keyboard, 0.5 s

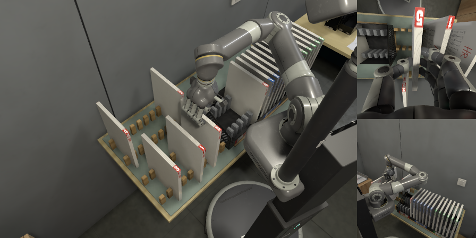R 69 907 662, -5 100 -5, -74 -7 -67, 10, tips 0 -18 175, 30 15 178, 0 15 178, -30 15 178. Base. Camera 1261, -1 82 58, 100 2 0

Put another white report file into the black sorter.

> r14 x10
